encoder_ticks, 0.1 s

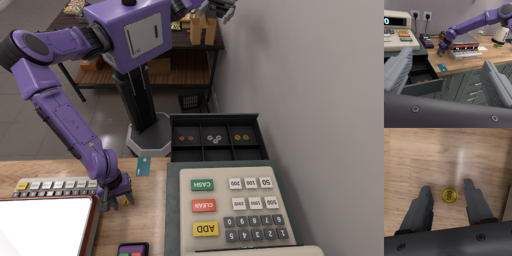R joints 135 44 2 84 114 40 25, 571 -512 30, 29 -15 -95, -47 -88 0, 44. L joints 144 95 60 134 -9 -45 143, 388 146 393, 28 -96 -7, -96 -28 3, 94. Torso joints 790. Camera 815 -472 709, -35 44 -83, 74 67 5
3580,2546,2073,3003,3350,2498,2330,44,3690,3129,2730,3577,1943,1540,3674,94,790

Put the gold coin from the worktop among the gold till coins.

3567,2546,2080,2993,3352,2496,2327,44,3690,3129,2730,3577,1943,1540,3674,94,790
